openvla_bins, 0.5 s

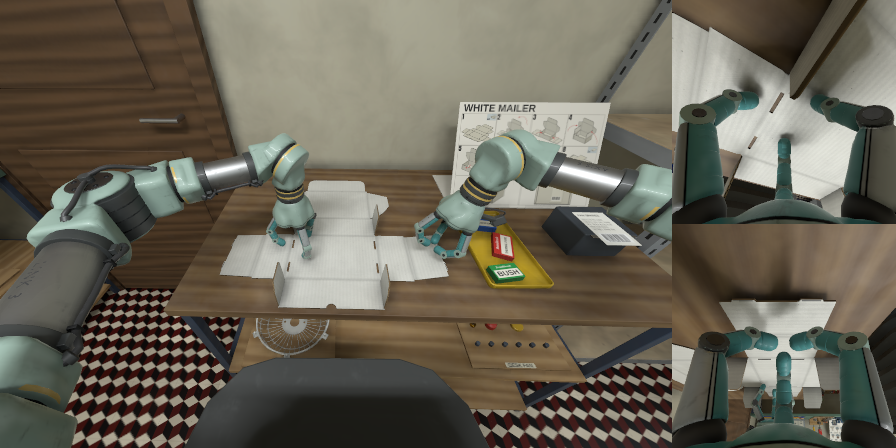R 223 52 577, -29 70 65, -51 46 -73, 16, tips 0 -16 133, 14 8 133, -14 8 133. L -97 50 634, 1 74 67, 52 -58 63, 67, tips 0 41 144, 38 -18 143, -36 -20 143. Base. Head 1 42. Camera 473, 0 -75 -67

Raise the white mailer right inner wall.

152 148 144 128 121 135 71 128 121 129 135 132 128 122 132 128 128 128 128 128 128 128 129 128 128 127 126 126 127 128 128 128 128 128 128 128 128
